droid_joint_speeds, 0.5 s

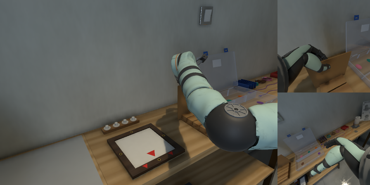R joints 114 80 -32 142 -118 105 -65, 376 -84 347, 23 78 -58, 88 -42 -22, 81, tips 13 -10 103, 18 89 104, 3 90 105. L joints 9 88 20 97 116 -60 57, 553 447 159, 23 -60 -76, -93 -36 0, 12, tips 13 -27 105, 18 -52 105, 3 -52 105. Torso joints 133. Base. Camera -120 747 413, 92 -11 -37, -13 -99 -5

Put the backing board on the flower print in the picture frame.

[0.00, 0.00, 0.00, 0.00, 0.00, 0.00, 0.00, 0.00, 0.000, 0.000, 0.000, 0.000, 0.000, 0.000, 0.000, 0.000, 0.000, 0.00, 0.00, 0.00, 0.00, 0.00, 0.00, 0.00, 1.00, -0.001, -0.018, 0.002, 0.000, 0.012, 0.000, 0.000, 0.014, 0.000, 0.000, 0.000, 0.000, 0.000]
